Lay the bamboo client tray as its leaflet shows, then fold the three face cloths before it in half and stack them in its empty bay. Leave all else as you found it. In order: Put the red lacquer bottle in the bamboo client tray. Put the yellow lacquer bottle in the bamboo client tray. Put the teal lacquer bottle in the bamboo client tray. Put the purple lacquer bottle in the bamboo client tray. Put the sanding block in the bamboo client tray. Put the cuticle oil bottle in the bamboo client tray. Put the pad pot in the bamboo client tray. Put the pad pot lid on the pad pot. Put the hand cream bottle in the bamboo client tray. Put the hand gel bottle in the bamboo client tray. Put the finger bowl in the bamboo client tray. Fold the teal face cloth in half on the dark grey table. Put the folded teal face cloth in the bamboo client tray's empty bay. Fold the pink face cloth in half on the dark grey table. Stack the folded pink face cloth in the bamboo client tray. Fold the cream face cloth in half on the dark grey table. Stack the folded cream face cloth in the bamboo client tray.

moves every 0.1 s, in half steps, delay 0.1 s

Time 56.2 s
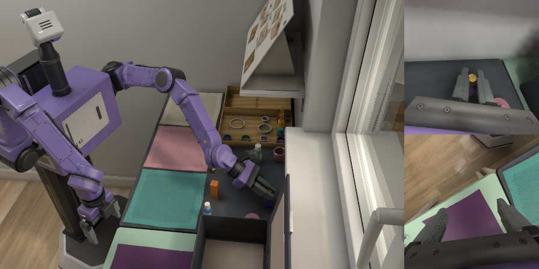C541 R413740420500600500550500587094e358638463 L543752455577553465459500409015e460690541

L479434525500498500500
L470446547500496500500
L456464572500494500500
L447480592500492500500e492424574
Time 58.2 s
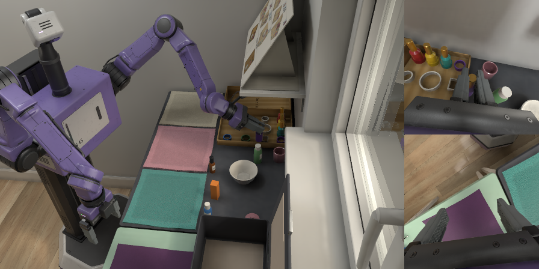C541 R413740420500600500550500587094e358638463 L546744529584553488486500401015e460667592

L563508517500496500500
L550506510500496500500
L542508506500496500500
L538508504500496498500
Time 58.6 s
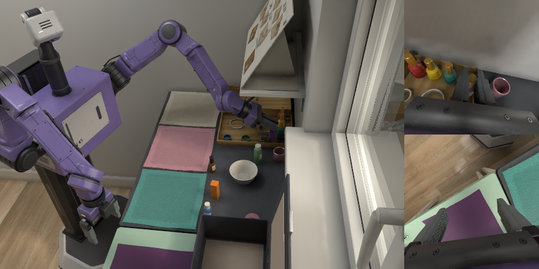C541 R413740420500600500550500587094e358638463 L559746533584553490489500401015e463670589

L534508504500496498500
L530508501500496500500
L520504499
hold
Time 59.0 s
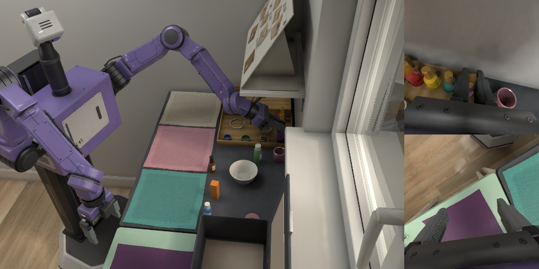C541 R413740420500600500550500587094e358638463 L565748534584553493491500400015e466673585

hold
hold
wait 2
L498504502
L498508502
